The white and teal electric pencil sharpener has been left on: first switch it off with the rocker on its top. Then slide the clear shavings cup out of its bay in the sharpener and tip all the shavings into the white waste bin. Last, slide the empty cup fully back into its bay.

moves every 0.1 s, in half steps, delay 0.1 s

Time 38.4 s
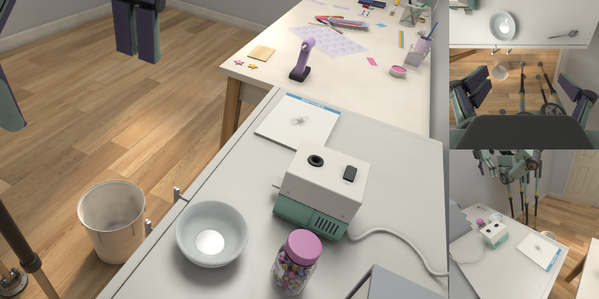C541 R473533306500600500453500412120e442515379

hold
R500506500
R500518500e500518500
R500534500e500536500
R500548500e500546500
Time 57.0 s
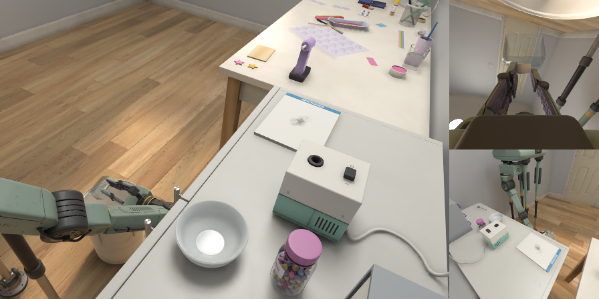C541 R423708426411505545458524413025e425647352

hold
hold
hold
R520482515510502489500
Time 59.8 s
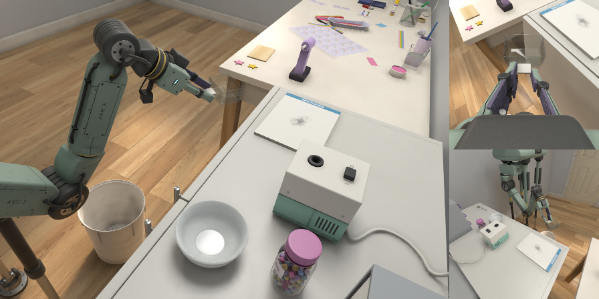C541 R498597411570562537544505410025e421640365

R560474394496578499500e502460541
R549492386498570500500e480468539
R536508382498560500500e485484520
R522520380498550500500e503508492
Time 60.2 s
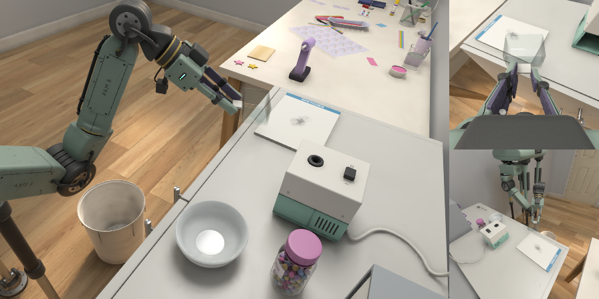C541 R511590388578562493490501400025e422631374

R512526382498542500500e502516484
R503526397500532500500e492514489
R496526417500522502500e492516487
R495522439500516502500
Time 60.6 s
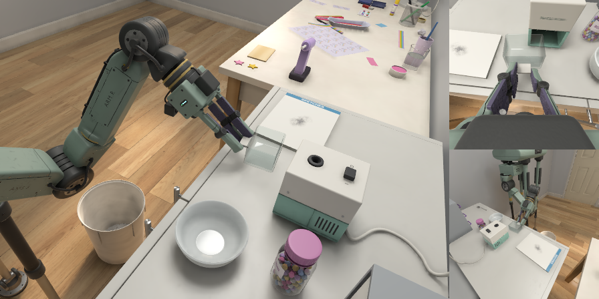C541 R514594364573561469460501408025e422633372

R498516461500510502500
R499508482
R499502494500502500500
hold
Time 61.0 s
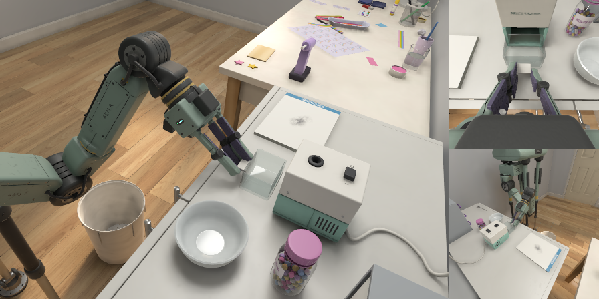C541 R513598354570562464453500411025e422636370

hold
R513502494
R526502488
R537500479
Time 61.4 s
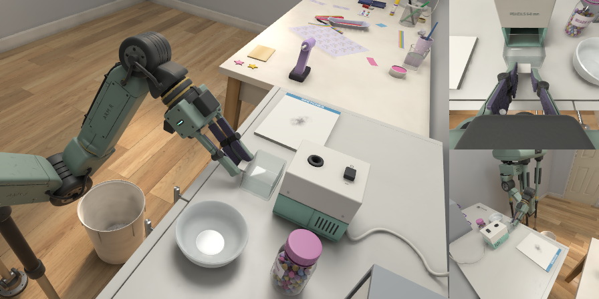C541 R514598354569562463453500412025e422636369

R544500476
R549500473
R548502475
R539500480e518490501
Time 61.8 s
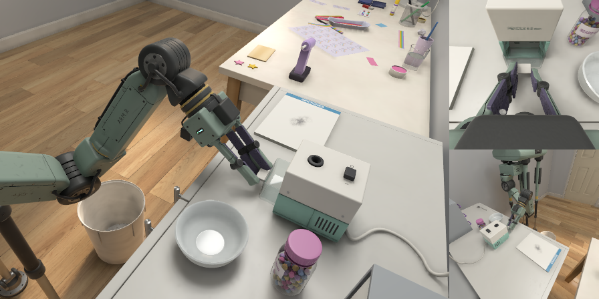C541 R523598349569562463453500412025e428634369

R526500486
R515500492
hold
R502500498
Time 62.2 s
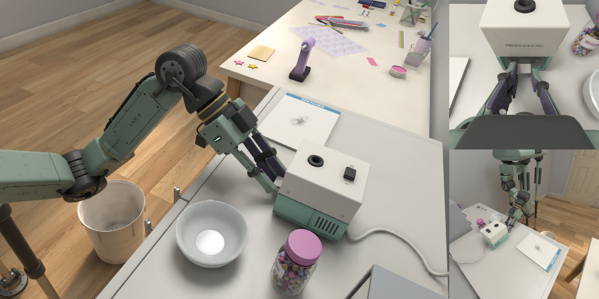C541 R530598345569562463453500412025e432632369

hold
hold
R502500500500500500515
hold
hold
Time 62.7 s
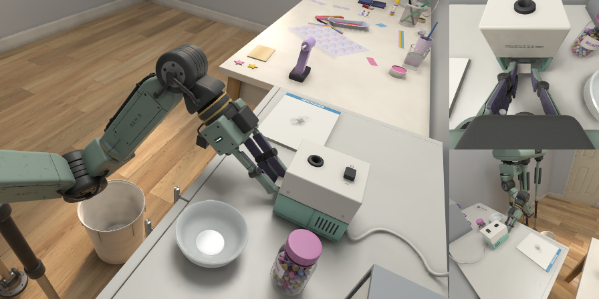C541 R530598345570562463453500412026e432632369

hold
hold
hold
R493498503
R483490508
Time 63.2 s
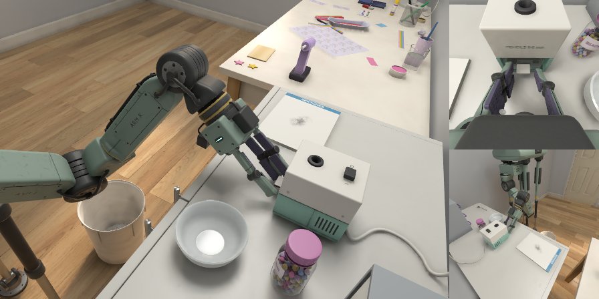C541 R530598345570562463453500412040e432632369

R469474516500500500510
R458452522
R456432524500500500514
R463422521e503446545
